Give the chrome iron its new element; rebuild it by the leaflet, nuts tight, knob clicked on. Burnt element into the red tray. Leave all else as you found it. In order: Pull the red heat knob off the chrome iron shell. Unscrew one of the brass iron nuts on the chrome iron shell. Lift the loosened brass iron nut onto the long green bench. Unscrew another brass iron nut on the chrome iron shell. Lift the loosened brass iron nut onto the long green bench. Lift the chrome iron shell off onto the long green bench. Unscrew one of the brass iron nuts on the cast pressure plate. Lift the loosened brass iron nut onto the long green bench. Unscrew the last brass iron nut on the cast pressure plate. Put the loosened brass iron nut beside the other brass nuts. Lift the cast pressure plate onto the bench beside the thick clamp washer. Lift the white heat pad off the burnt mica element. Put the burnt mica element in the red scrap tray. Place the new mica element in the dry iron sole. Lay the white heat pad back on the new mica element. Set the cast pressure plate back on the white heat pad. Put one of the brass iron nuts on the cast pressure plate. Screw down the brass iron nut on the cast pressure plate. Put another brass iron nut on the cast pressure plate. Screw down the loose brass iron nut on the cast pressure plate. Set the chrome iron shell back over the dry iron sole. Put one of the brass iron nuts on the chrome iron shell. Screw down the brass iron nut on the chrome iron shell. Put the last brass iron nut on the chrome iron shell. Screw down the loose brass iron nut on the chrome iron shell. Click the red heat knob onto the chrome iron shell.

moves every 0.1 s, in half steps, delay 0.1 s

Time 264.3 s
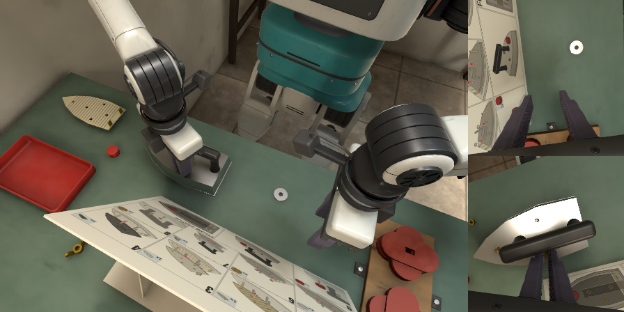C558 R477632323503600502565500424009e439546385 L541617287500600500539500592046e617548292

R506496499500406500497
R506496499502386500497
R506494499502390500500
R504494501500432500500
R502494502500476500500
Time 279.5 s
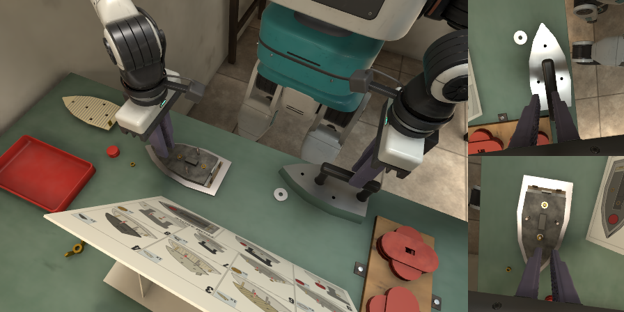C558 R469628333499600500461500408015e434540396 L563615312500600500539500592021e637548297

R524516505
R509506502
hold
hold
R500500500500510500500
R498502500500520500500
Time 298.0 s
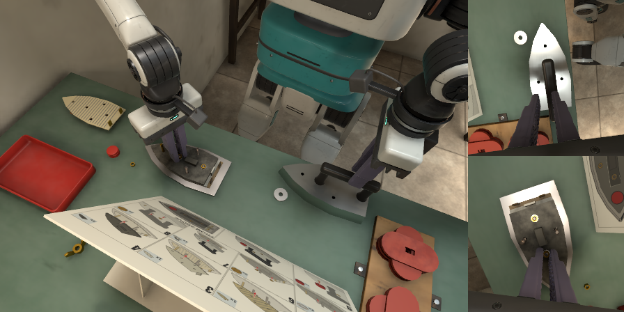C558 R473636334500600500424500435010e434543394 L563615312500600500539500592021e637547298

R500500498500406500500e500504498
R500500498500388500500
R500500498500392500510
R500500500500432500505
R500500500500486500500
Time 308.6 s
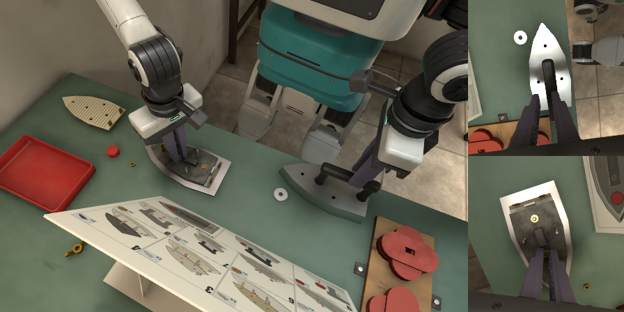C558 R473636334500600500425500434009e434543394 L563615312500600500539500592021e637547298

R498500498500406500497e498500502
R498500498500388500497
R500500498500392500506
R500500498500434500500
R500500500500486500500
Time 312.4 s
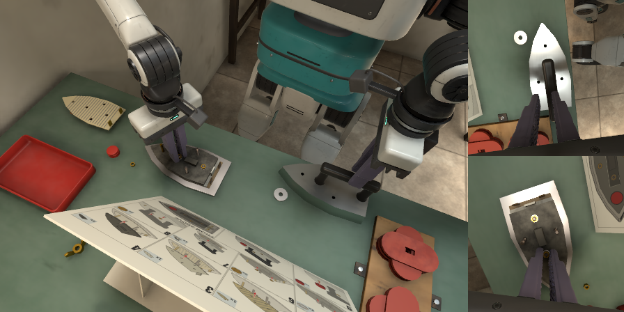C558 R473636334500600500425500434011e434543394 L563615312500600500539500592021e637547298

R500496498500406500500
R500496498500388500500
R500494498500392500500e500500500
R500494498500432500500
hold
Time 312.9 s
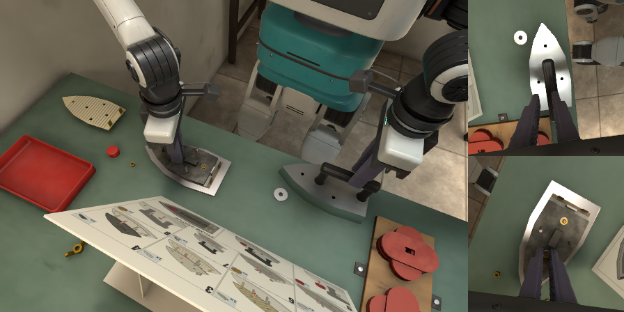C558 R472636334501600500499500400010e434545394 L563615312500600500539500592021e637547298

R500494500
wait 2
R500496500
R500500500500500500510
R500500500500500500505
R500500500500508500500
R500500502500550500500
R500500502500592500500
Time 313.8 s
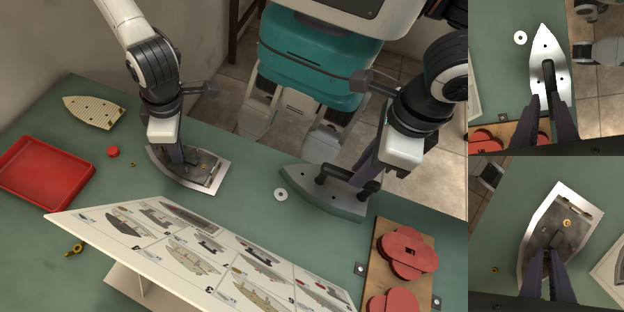C558 R472636334501600500501500400010e434545394 L563615312500600500539500592021e637547298

R500502502500612500500
R500500502500608500492e503492497
R500500502500568500500
R500500500500524500500
hold
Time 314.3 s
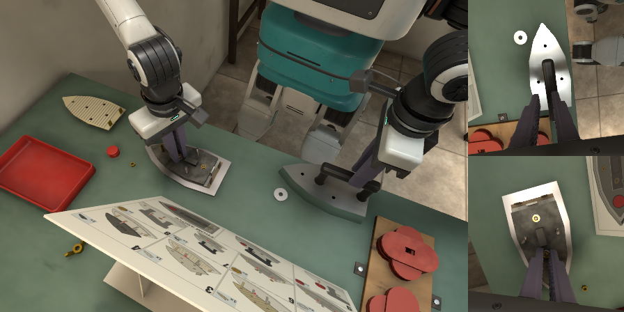C558 R473636334500600500425500433010e434543394 L563615312500600500539500592021e637547298

R500500500500492500497
R500498500500450500497
R498498498500406500497
R500496498500386500497e500502500
R500494498500392500497
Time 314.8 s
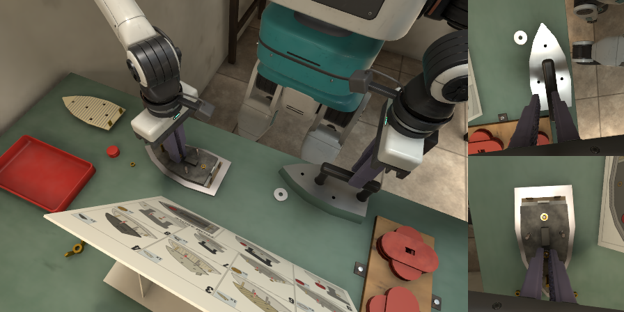C558 R472636334500600500453500412009e434544394 L563615312500600500539500592021e637547298

R500494498500432500497
R500494500498476500497
R500494500498496500497
hold
R500494500500500500497
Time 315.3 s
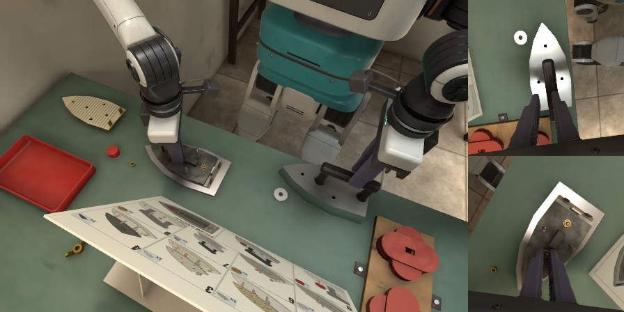C558 R472636334501600500504500400009e434545394 L563615312500600500539500592021e637547298

R500496500
R500500500500502500506
hold
R500500500500510500500
R500500502500550500500
R500500502500592500500e503490497
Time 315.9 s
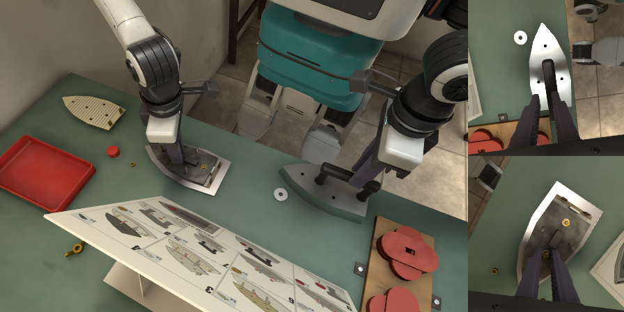C558 R472636333500600499495499400015e434545394 L563615312500600500539500592021e637547298

R500502502502612500500
R500500502502608500492
R501500504500566500500
R500500502500522500500
R500500500500504500500
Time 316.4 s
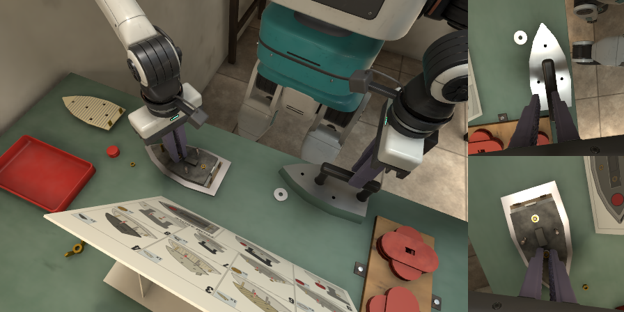C558 R472636334500600500425500434010e434543394 L563615312500600500539500592021e637547298

R500500500500492500500
R500500498500450500497
R500498498500406500497e500502500
R500496498500388500497
R500494498500392500497
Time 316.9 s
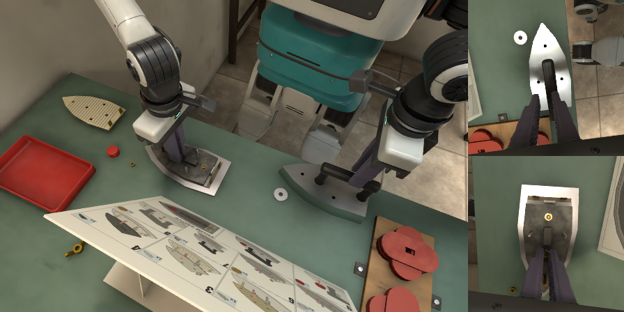C558 R472636334500600500463500407009e434544394 L563616312500600500539500592021e637547298

R500494498500432500497
R500494500500476500497
R500494500500496500497
R500494500500500500497
R500496500498500500497
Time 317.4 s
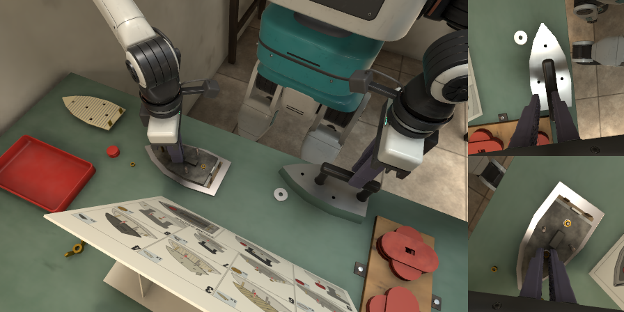C558 R472636334500600500504500400009e434545394 L563615312500600500539500592021e637547298

R500498500
R500500500500500500510
R500502500500502500506
R500502500500510500500
R500502502500550500500e503490497
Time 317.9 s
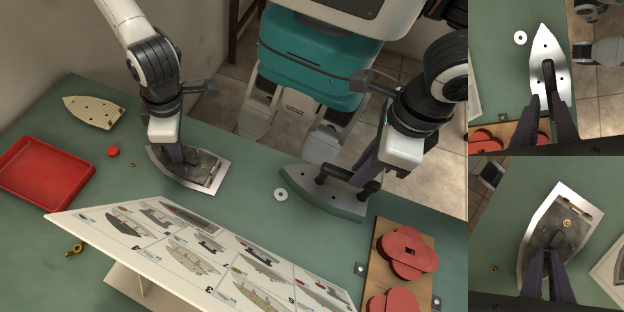C558 R472636334500600499502499400009e434545394 L563615312500600500539500592021e637547298

R500502502502592500500
R500502502502612500500
R500502502500608500497
R502500502500568500492
R500500500500524500500
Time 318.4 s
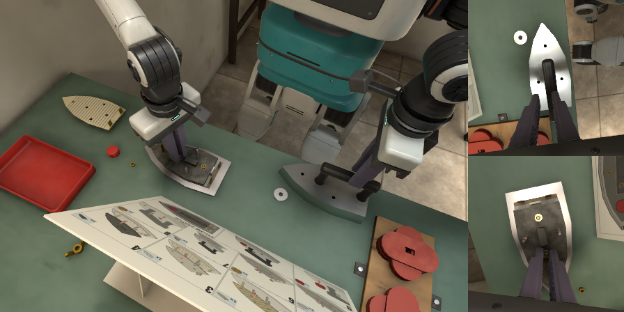C558 R472636334500600500427500431010e434544394 L563615312500600500539500592021e637547298

hold
R500500500500492500497
R500498500500450500497e500498500
R500496498500406500497
R500494498500386500497
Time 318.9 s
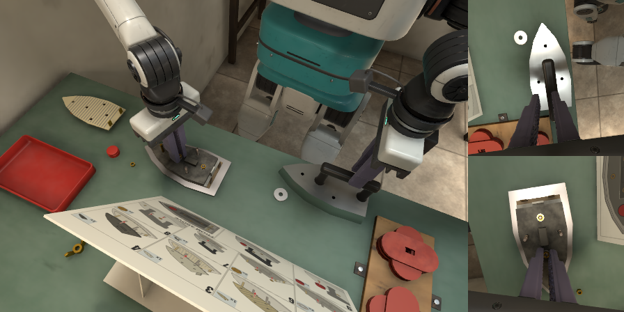C558 R472636334500600500444500417010e434544394 L563615312500600500539500592021e637547298

R500494498498392500497e498502502
R500494498498432500497
R500494500500476500497
R500494500500496500497
R500494500500500500497
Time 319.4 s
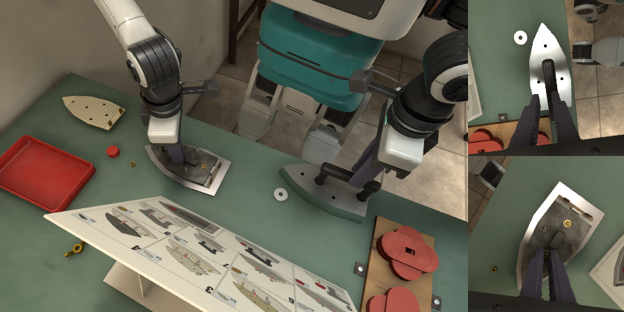C558 R472636334500600500504500400009e434545394 L563615312500600500539500592021e637547298

R500494500500502500497
R500494500500502500497
R500494500500500500497
R500496500500500500497
R500500500500500500506
hold
R500500500500510500500
R500500500500550500500
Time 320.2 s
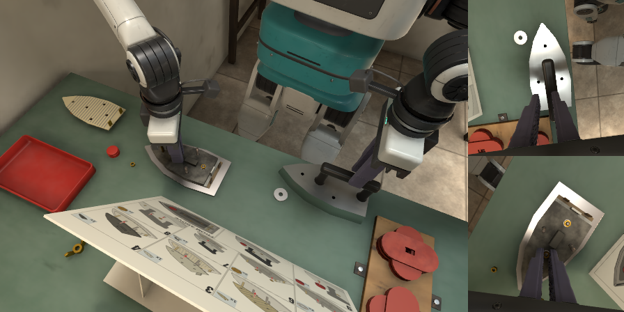C558 R472636334500600500503500400009e434545394 L563615312500600500539500592021e637547298

R500500502500592500500
R501502504500612500500e502492500
R501502504502608500492
R500500502502568500500
R500500500500524500500
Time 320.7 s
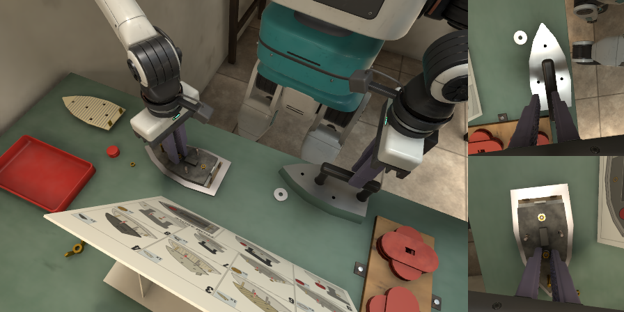C558 R472636334500600500432500427015e434544394 L563615312500600500539500592021e637547298

hold
R500500500500490500500
R500498500500450500496
R500496498500406500500e498500502
R500496498500386500504
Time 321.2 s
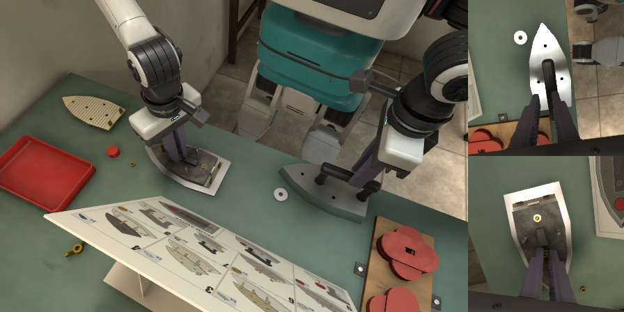C558 R472636334500600500436500423009e434544394 L563615312500600500539500592021e637547298

R500494498500392500500
R500494498500434500500
R500494500500476500500
hold
hold
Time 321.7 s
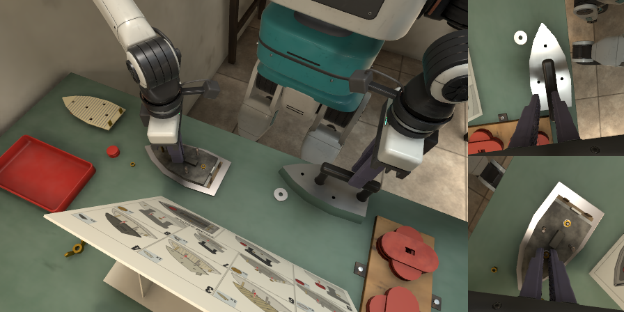C558 R472636334500600500504500400009e434545394 L563615312500600500539500592021e637547298

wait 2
R500498500
R500500500500500500510
R500500500500502500506
R500500500500510500500
R500500500500550500500e502492500
R500500502500592500500
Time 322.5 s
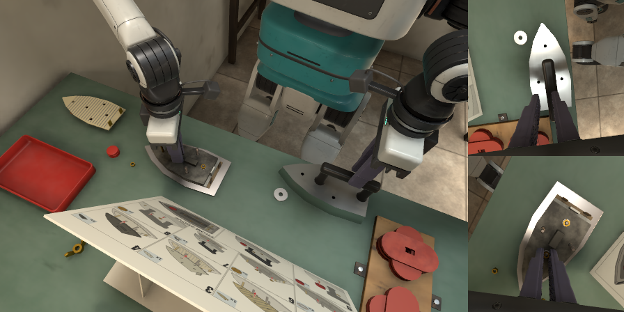C558 R472636334500600500495500400009e434545394 L563615312500600500539500592021e637547298

R500500502500612500500
R500500502500608500497e502490500
R500500502500568500492
hold
hold
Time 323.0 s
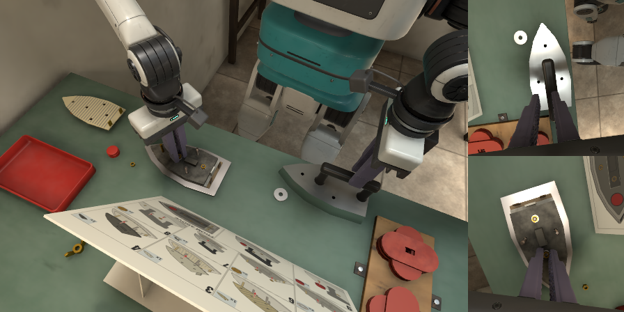C558 R473636334500600500425500434010e434543394 L563615312500600500539500592021e637547298

R500500500500492500496
R500500500500450500500
R500498498500406500500
R500496498500388500500
R500494498500392500500e500500500
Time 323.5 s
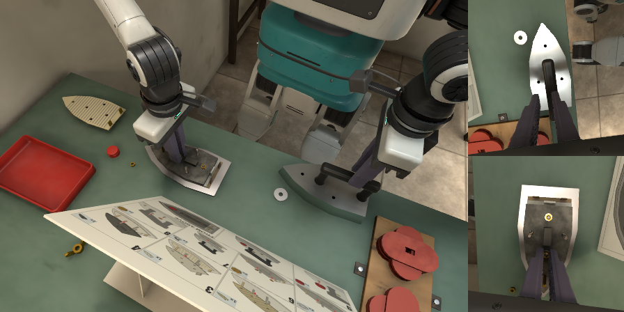C558 R472636334500600500463500407010e434544394 L563615312500600500539500592021e637547298

R500494498500432500500
hold
hold
R500494500498500500504
hold
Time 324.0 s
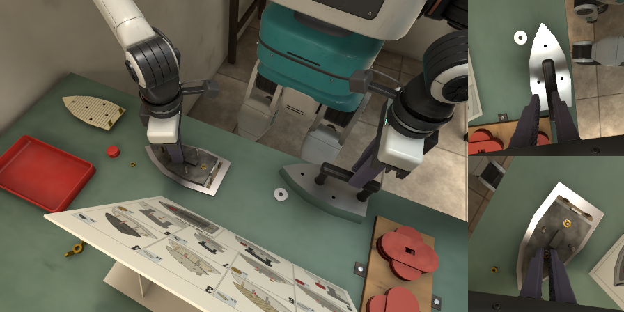C558 R472636334501600500503500400009e434545394 L563615312500600500539500592021e637547298

hold
R500498500
R500500500500500500510
R500502500500500500506
R500504502502510500500
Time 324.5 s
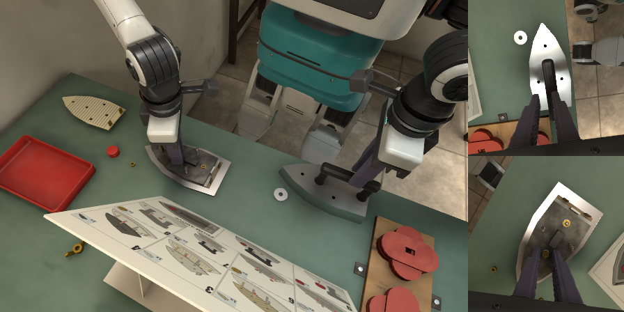C558 R472636333501600499503499400019e434545394 L563615312500600500539500592021e637547298

R500502502502550500500
R500500502500592500500
R500500502500612500500e502492500
R500500502500608500492
R500500502500568500500
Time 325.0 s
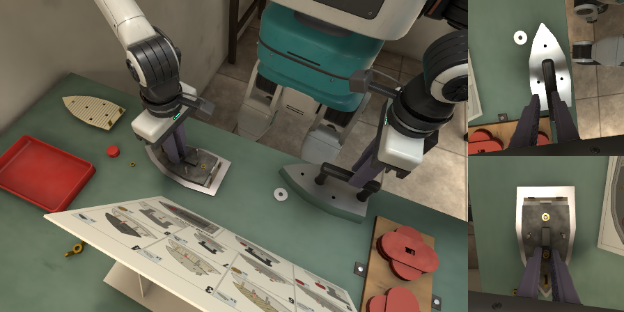C558 R472636334501600500439500421011e434544394 L563615312500600500539500592021e637547298

hold
hold
R500500500500492500500
R500498500500450500490
R500498498500406500500e500500500
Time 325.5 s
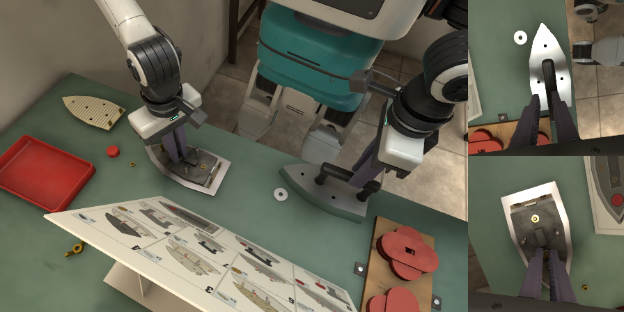C558 R472636334500600500430500429010e434544394 L563615312500600500539500592021e637547298

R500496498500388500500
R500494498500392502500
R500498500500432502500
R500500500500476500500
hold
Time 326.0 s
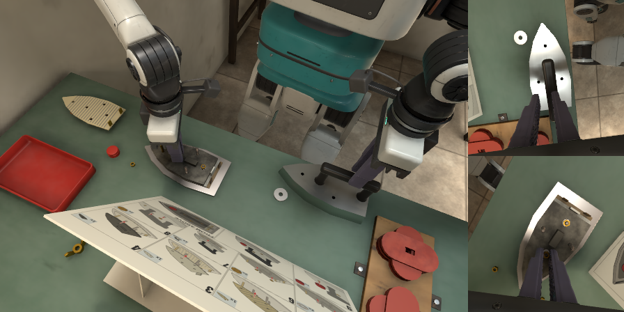C558 R472635334500600500503500400010e434545394 L563615312500600500539500592021e637547298

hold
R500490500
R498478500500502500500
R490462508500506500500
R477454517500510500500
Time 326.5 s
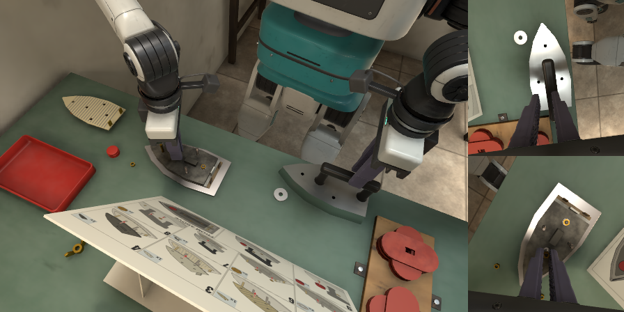C558 R472632334500600500503500400010e434544395 L563615312500600500539500592021e637547298

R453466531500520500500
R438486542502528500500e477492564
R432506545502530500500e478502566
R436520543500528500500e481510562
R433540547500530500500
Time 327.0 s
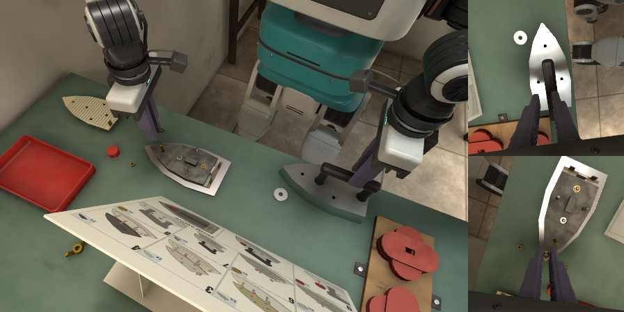C558 R457627343501600499481500402011e428541409 L563615312500600500539500592021e637547298

R429552548500532502500
R443556539502524502500
R466552522500514500500
R484536510500506500500
R495520503500502502510
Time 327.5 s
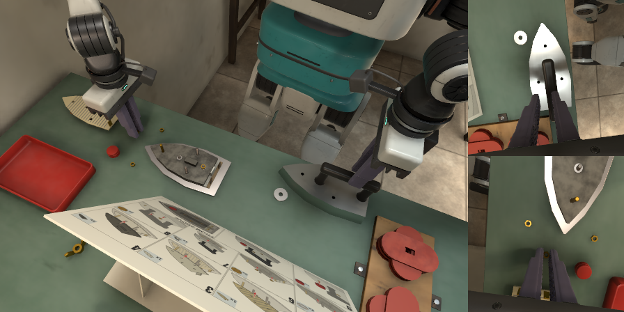C558 R443641353501600500460500408010e425548422 L563615312500600500539500592021e637547298

R500508500500500502508
R502502500500500500500
hold
hold
hold
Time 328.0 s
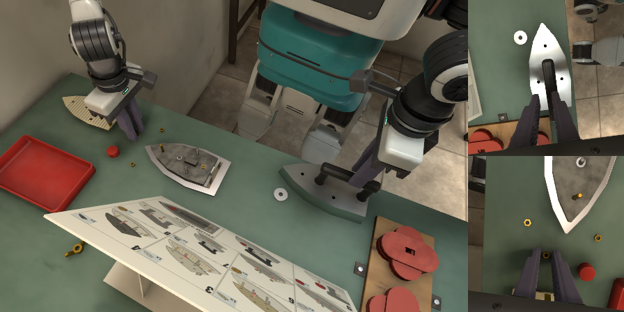C558 R443643353500600500460500408018e425549421 L563615312500600500539500592021e637547298

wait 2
R500490500
R503476497500500500497
R516458490
R535444480e506468482
R563442462
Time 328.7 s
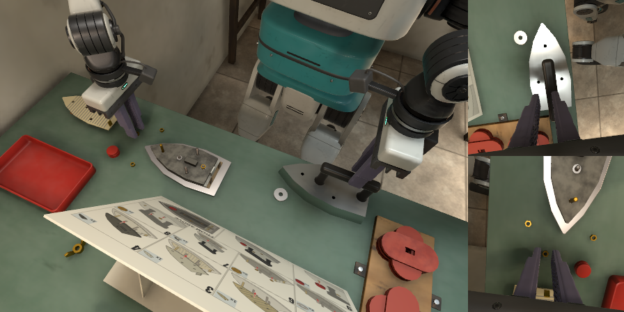C558 R445637352500600500460500408018e425548422 L563615312500600500539500592021e637547298

R589450446
R607468438
R614484432
R613500435e548490393
R604510441e551496405
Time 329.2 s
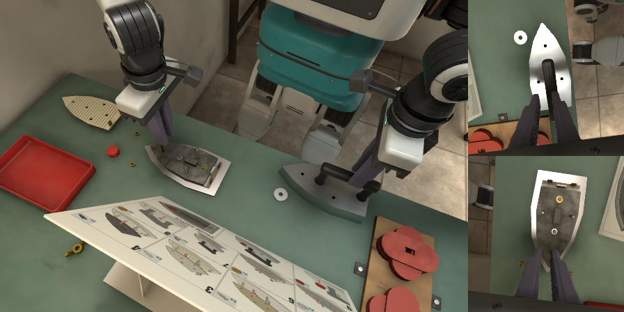C558 R469626338500600500460500408015e432540400 L563615312500600500539500592021e637547298

R578518454e542504429
R549526471e528508457
R519520486e512508481
R505506495e500506498
Re497502503
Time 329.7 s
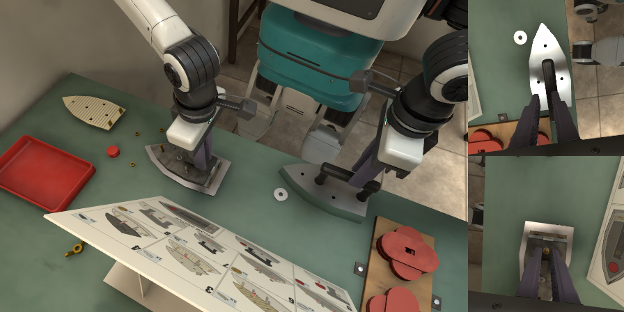C558 R487631327500600501460500408015e442541383 L563616312500600500539500592021e637547298

hold
hold
R498502500500510500500
R498502500500520500500
R500504500500524500500
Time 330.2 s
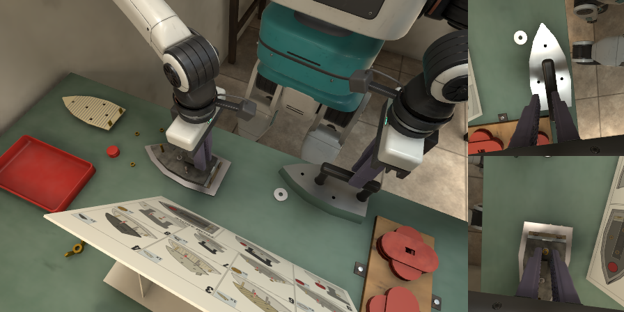C558 R487631327500600500457500410015e442541383 L563615312500600500539500592021e637547298

R500504500500524500500
R500502500500524500500
R500502500500524500500
R500502500500524500500
R500502500500524500500
